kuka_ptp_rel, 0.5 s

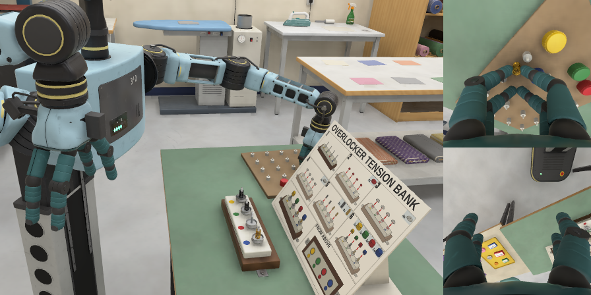R joints 47 128 -18 123 -49 102 106, 260 -397 348, 0 0 -100, 0 100 0, 112, tips 19 -66 131, 19 66 131, -19 66 131, -19 -66 131. L joints 79 46 -90 52 -92 85 -100, 552 419 38, -11 3 -99, -27 -96 0, 8, tips 18 11 131, 19 -13 131, -19 -8 130, -19 7 129. Torso joints 730. Base. Camera 578 -807 660, -23 87 -44, 96 28 5

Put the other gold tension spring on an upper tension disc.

R: PTP_REL {A1 0.07, A2 0.03, A3 -0.04, A4 0.02, A5 0.02, A6 0.01, A7 -0.02}
L: PTP_REL {A1 2.07, A2 11.02, A3 0.25, A4 23.84, A5 -0.86, A6 2.78, A7 8.72}
L: GRIP(0.0)
